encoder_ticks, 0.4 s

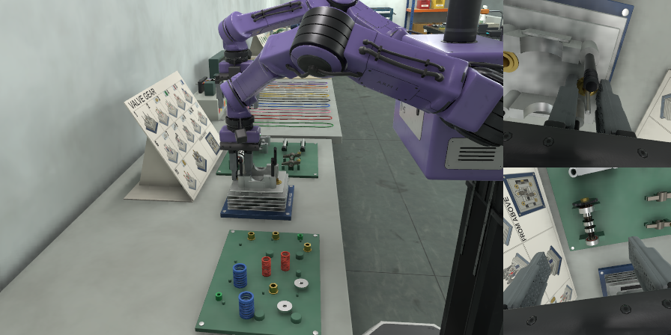R joints 130 40 48 87 -31 -95 -26, 555 -255 189, 0 0 -100, -100 3 0, 94. L joints 115 1 51 78 -33 -74 -12, 519 -19 66, 0 1 -100, 100 -3 0, 25. Torso joints 700. Base. Camera 379 941 496, 11 -91 -39, -99 -11 -3
3525,2505,2597,3043,1698,964,1753,94,3357,2062,2633,2939,1670,1208,1914,25,700,0,0,2048

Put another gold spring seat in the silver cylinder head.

3525,2505,2597,3043,1698,964,1753,94,3365,2063,2636,2939,1677,1199,1915,40,700,0,0,2048
